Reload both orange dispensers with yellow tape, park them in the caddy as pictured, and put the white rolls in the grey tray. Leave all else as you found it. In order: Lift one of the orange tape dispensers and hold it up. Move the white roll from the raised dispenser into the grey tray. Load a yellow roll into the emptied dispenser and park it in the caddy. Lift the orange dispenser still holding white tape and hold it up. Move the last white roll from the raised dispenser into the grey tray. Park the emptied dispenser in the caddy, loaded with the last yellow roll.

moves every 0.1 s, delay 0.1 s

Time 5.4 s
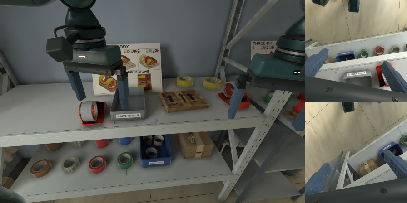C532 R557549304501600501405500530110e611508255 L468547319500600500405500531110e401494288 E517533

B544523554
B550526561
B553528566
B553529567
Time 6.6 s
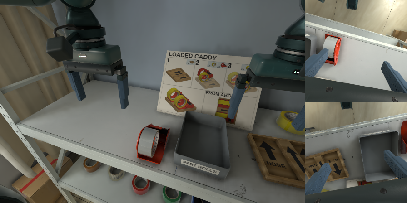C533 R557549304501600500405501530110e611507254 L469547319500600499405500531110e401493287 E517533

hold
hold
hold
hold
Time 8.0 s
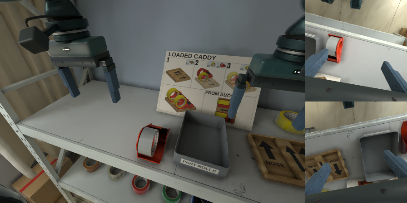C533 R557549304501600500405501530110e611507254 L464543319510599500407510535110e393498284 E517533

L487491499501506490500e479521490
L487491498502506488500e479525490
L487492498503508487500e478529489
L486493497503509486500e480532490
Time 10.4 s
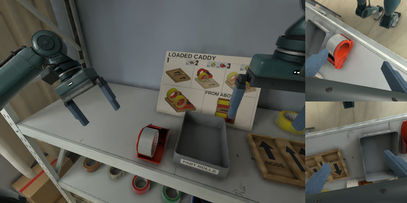C533 R557549304501600500405501530110e611507254 L464565327547585474413549505110e390558300 E517533

L539504502502507508500e534490530
L536503501503507509500e534485527
L533502501504506510500e535483524
L530501500505505510500e534483520
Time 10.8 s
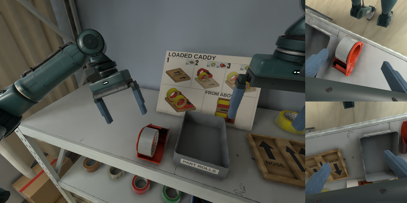C533 R557549304501600500405501530110e611507254 L482567329533590471409538515110e405554314 E517533

L526501500506505510500e530479516
L522501500507504510500e529480513
Re500500500 L519499500507503510500e526481510
L516499500507502509500e522480507
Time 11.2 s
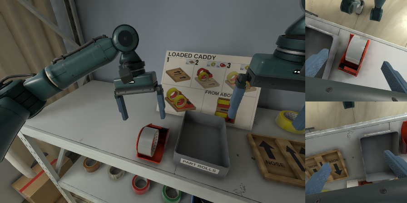C533 R557549304501600500405501530110e611507254 L494567329515596478405521525110e419545322 E517533

L513499501507502508500e520481505
L510499501506502507500e515484503
L507499501505501505500e513488502
L506499501504500504500e509491501
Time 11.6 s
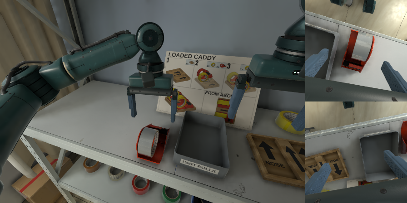C533 R557549304501600500405501530110e611507254 L500567329502599487405506529110e428537324 E517533

L504499501503500503500
hold
hold
L500501500500500500490
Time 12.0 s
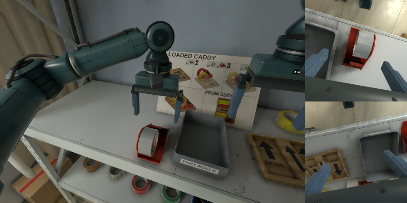C533 R557549304501600500405501530110e611507254 L501566329497600492404500530110e432534325 E517533

L501505503
L501510507500501500500e500498500
L501518513500502500500e497496499
L502526519500502500500
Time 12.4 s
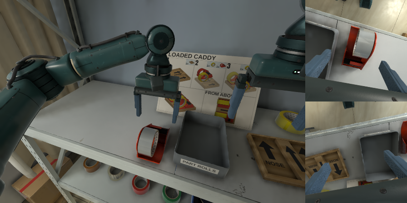C533 R557549304501600500405501530110e611507254 L502569331497600492405500530100e432535325 E517533

L503533521500502500500
L504536521
L504537518501501500500
L504536515
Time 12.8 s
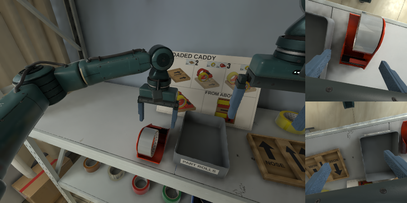C533 R557549304501600500405501530110e611507254 L503580338497600491405500533100e433539325 E517533

L504534513
L504531511
L502523507
L501514502
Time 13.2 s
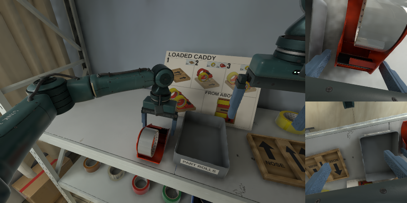C533 R557549304501600500405501530110e611507254 L505598345497600492406500533100e436546326 E517533

L500507500
hold
hold
hold
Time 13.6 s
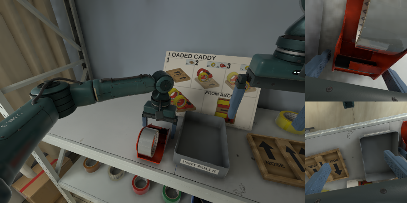C533 R557549304501600500405501530110e611507254 L505602346497600492406500533100e436548326 E517533

L500499500500500500460
hold
L500500500
hold
hold
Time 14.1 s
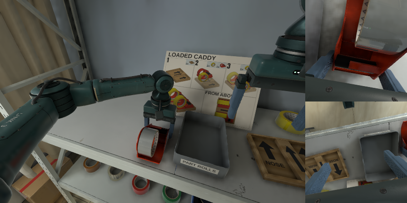C533 R557549304501600500405501530110e611507254 L505601346497600492406500533084e436548326 E517533

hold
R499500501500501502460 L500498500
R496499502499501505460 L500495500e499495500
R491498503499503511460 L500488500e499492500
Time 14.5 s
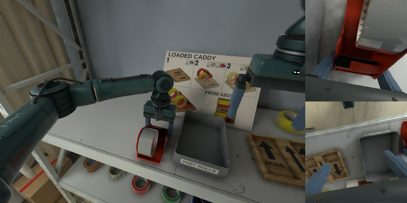C533 R557549304500600500405500531106e611508254 L505601346497600492406500533076e436548326 E517533

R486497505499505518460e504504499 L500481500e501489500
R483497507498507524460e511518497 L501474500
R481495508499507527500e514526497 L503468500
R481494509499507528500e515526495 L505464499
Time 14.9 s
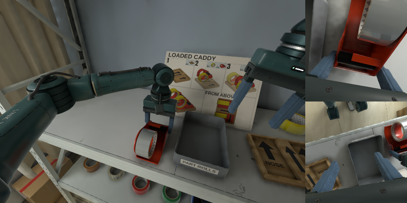C533 R551548306475597499410477538070e614512253 L505594346497600492406500533077e436544326 E517533

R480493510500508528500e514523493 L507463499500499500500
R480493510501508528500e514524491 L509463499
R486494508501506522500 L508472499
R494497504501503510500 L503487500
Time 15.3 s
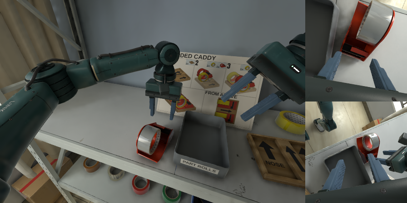C533 R542545310437577504433443547048e620523251 L508577346497600492405500532060e440536326 E517533

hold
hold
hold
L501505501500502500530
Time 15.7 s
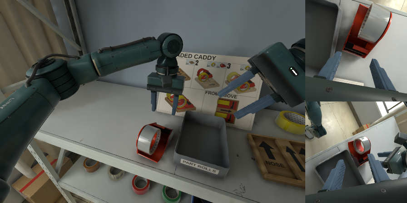C533 R541544311430571506439436548048e622525250 L509574346497600492405500532060e441534326 E517533

R500500500 L501509502500504500500
L500513503499506500500
L500516504499507500500
L501518504499507501500
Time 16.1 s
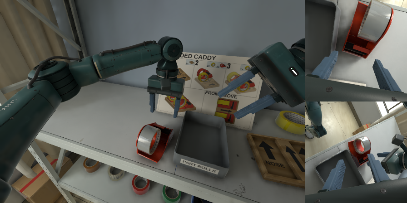C533 R541544311430572506439437548048e622525250 L509577347496600492407500538078e442536326 E517533

L501520502500507501500
L500525500500505500500
L499530499
L499532498
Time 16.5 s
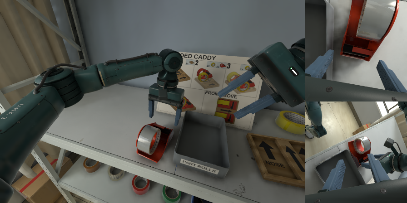C533 R541544311430572506439437548048e621525250 L509587348495600492411499546090e442541326 E517533

L498531497
L498523497
L499514499e499503500
L500507499
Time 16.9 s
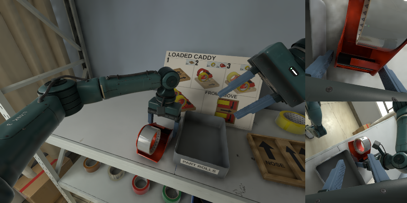C533 R541544311430572506439437548048e621525250 L509599347495600491411500546090e441548326 E517533

hold
L500500500
hold
L500500500500500500470
hold
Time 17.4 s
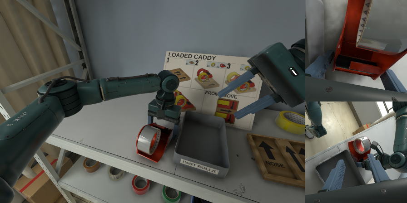C533 R541544311430572506439437548048e622525250 L509601346495600491411500546090e440548326 E517533

hold
hold
hold
hold
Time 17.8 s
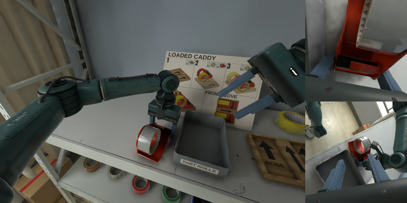C533 R541544311430572506439437548048e622525250 L509601346495600491411500546076e440548326 E517533

R500500500500500501500 L500499500
R498499501500501502500 L500494500
R497498502500502505500 L500487500
R494497503501503510500 L500476500
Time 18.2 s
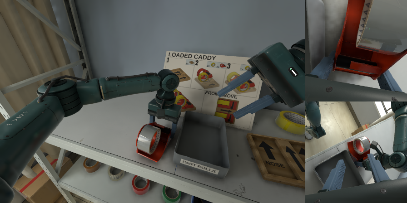C533 R540544312429570507441435548048e622526250 L509600346495600492411500546076e440547326 E517533

R491496505502504514500 L502465500
R489494507503505517500 L504456499500498500500
R488493508503505519500 L506453499500495500500
R489493508503505520500 L507452499500494500500e510472498
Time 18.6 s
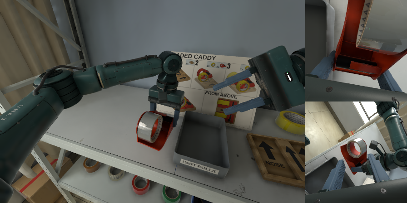C533 R536542314418555513457424549048e624531248 L509586346496600492411500545076e441541326 E517533

R489493508504506521500 L508451499500495500500e511464496
R490493508505506520500 L508451498500495500500e511459493
R490493507505506519500 L508452498500494500500e512461491
R490494507504505518500 L507456499500494500500e514465490
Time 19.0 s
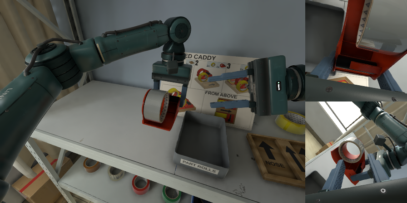C533 R531539317406527523486412546048e626542246 L513565346496600492407500538076e446526324 E517533

R492495506504504516500 L506461499500496500500e512470489
R495496504503503511500 L504472499500497500500e509480492
R498497503502502507500 L503483500500498500500e506488494
L501493500
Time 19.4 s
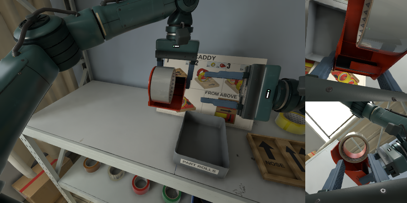C533 R528536320405502530511409541048e625552246 L516547345497600492405500531076e451514320 E517533

L500498500
R499500500
hold
hold
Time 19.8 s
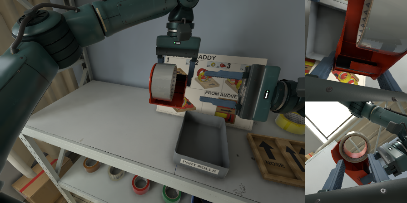C533 R527536320405500530513409540048e625553246 L516546345497600492405500530076e452512319 E517533

hold
R495500501
R488500502501500500500
R477501505502500499500
R469501508e489492522
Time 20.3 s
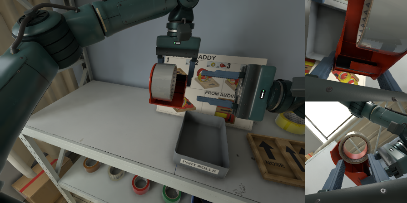C533 R526536320405500530513409540048e624553248 L516546345497600492405500531076e452512319 E517533

R468500509500501499500
R472501509
R481501506
R489500504
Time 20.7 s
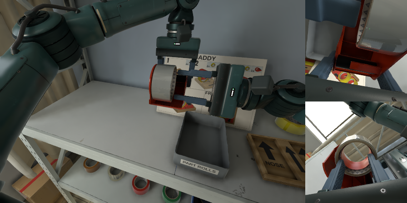C533 R512537324405501530512409539048e619550258 L516547345497600492405500530076e452512320 E517533

R495500502
R498500500
hold
hold
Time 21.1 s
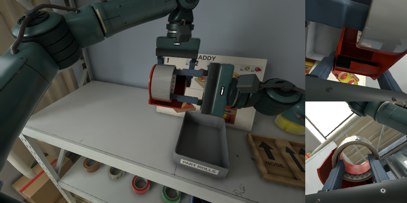C533 R509537325405501531512409539048e617550261 L516547345497600492405500531076e451512320 E517533

R499500500500500500514
R498500500
hold
R498500500
hold
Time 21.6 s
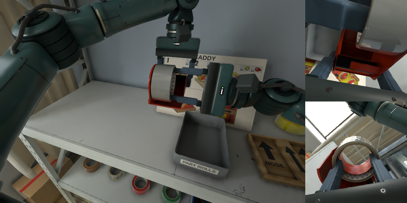C533 R509537326405501531512409539054e617550261 L516547345497600492405500531076e451512320 E517533

R499500500
R503500498
R508500497
R512500496
R515500495
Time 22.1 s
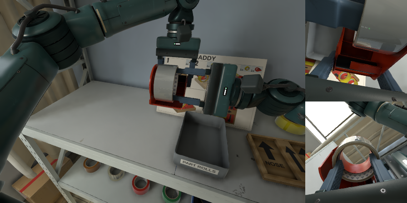C533 R510537325405501531512409539054e618550259 L516547345497600492405500530076e451512320 E517533

R518500494
R520500493
R524500492
R528499492
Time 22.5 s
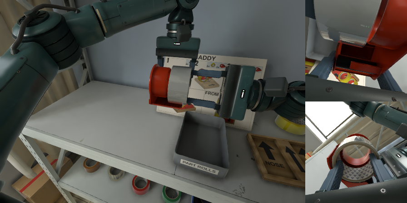C533 R519537322405501531512409539054e622552253 L516547345497600492405500530076e451512320 E517533

R523499493
R514499496
R506500498e502499496
R502500500e501497499
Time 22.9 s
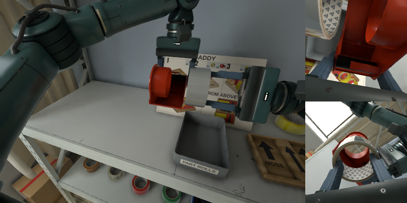C533 R527537319405501531512409539054e625553246 L516547345497600492405500530076e451512320 E517533

hold
hold
hold
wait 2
R501504500499499496500 L495500499
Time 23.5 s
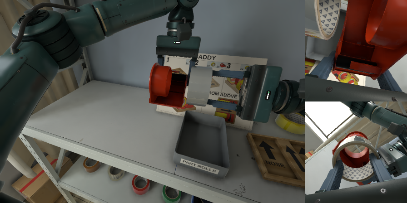C533 R528536319405501531511409539054e626552245 L516546345497600492405500531076e452512319 E517533

R501509501498497491500 L489500498
R501517502496495483500 L479499497e477494498
R502525502494493476500 L469499496e467491496
R504528501493492471500 L461499495e460496495
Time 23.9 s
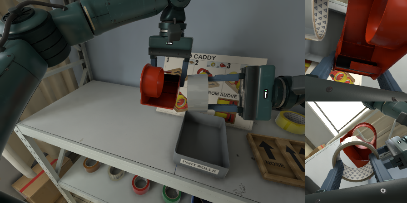C533 R528542320405521525492410543054e625547247 L509546344497600492405500530076e446511319 E517533

R505529502493492469500 L456500494e457501494
R507529503495492469500 L454500494
R508529503496491469500 L454499493
R508528502497491469500 L455499493e460501486
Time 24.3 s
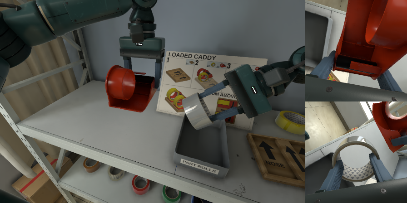C533 R532555321423563510448429547054e620532256 L489546342497600492405500530076e427511317 E517533

R508527503498492469500 L455499494e461498482
R509527503499492468500 L455499494e463503482
R510526504500492468500 L455500494e465509483
R510524504501492470500 L459500494e470509484
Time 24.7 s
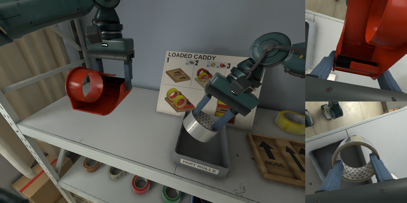C533 R536568323462592500415465540055e608521266 L469546339498600492405500531076e409512310 E517533

R510521504501493473500 L466499495
R508515503501495480500 L476499497
R505509503502496487500 L486500498
R502505501501498494500 L494499499e496498495
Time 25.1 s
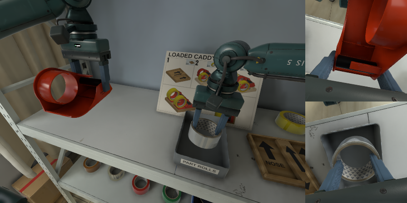C533 R540576324497600499405497531056e596514273 L456546337498600492405500531076e398516304 E517533

hold
R500499500500500500500
R500499500
hold
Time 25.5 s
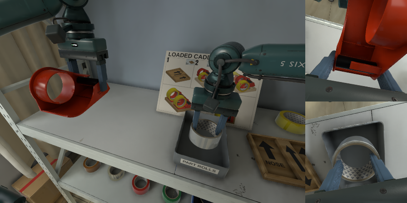C533 R540576325500600500405500530056e594514274 L455546337497600492405500531076e397515302 E517533

hold
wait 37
R500507500
R501516500501500499500e501503501
R501528500e501507503
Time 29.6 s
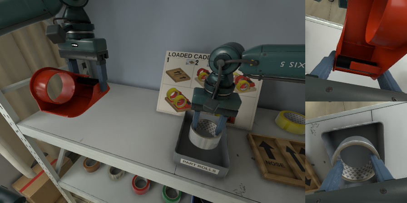C533 R540577325500600500405500530056e594514274 L455546337497600492405500531076e397515303 E517533

R501536500
R501537500
R500531500
R500521500
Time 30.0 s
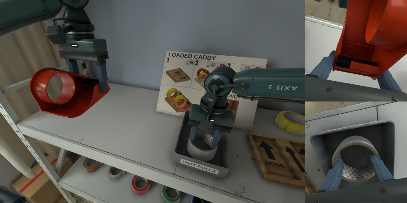C533 R541592325501600501405501530056e595520277 L455546337497600492405500531076e397515302 E517533

R500511500
R500505500
hold
hold
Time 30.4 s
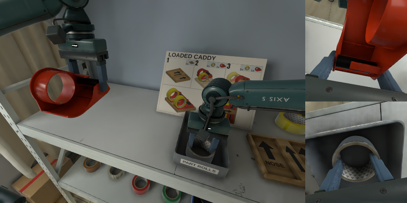C533 R540597325500600501405500530056e595523278 L455546337497600492405500531076e397515303 E517533

hold
R501503499500500500490 L500500500
R501503500500500500490
R500502500500500500492
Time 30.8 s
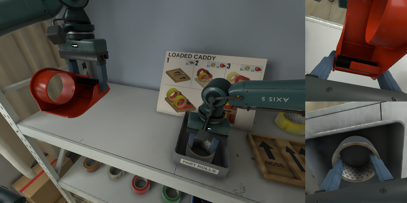C533 R541598325501600501405500530051e595523278 L455546337497600492405500531076e397516303 E517533

hold
R500498500
R500492500
R501484500
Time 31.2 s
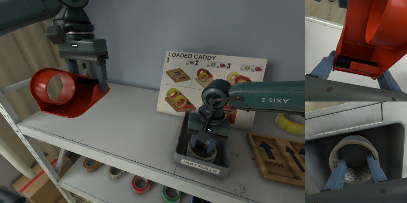C533 R541598325501600501405500530043e595523278 L455546337497600492405500531076e397516302 E517533

R502474500
R508470499499501500500
R523478498499503500500e513488486
R537488497500505500500
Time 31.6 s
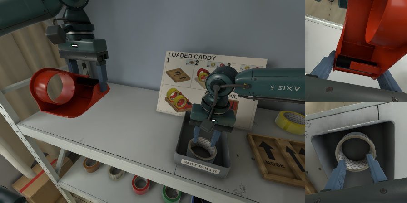C533 R542588324501600501405501531043e596519275 L455546337497600492405500531076e397516302 E517533

R546493496500506500500
R551495496500507500500
R553496496500507500500
R553496496500507500500e523502475
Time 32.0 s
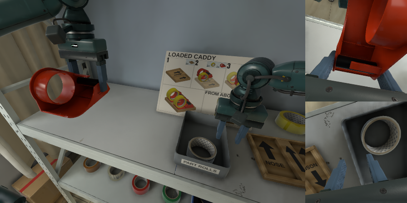C533 R561584323501600501408500539043e607517265 L455546337497600492405500531076e397516302 E517533

R553496496499507500500e520501475
R553496495499507500500e518503476 L500500500
R553496495500506499500
R553496496500506499500
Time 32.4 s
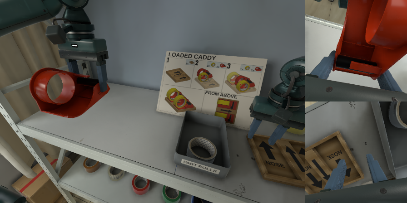C533 R584582321500600500413500549043e617519254 L455546337497600492405500531076e397515302 E517533

R553496496500507500500
R553496495500507500500
R552496495500507499500e507502487
R552496496500507499500
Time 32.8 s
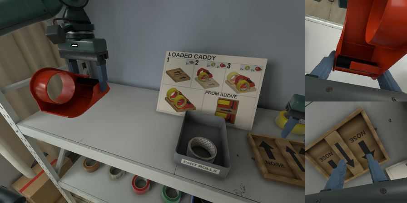C533 R608580319500600501418499557043e623522245 L455546337497600492405500531076e397515302 E517533

R552495496500507500500
R553496495500507500500
R553496495500507499500
R551496496500506499500
